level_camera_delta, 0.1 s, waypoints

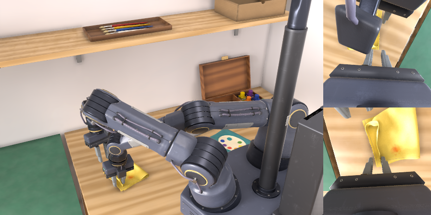R -189 932 987, -8 98 16, 89 0 45, 24. L -255 877 1072, 12 98 -17, -80 -1 -60, 24. Base. Camera 962, -1 51 86, 100 2 0

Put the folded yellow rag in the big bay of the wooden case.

R493476502498499500500 L496488501502466503500 B501500500
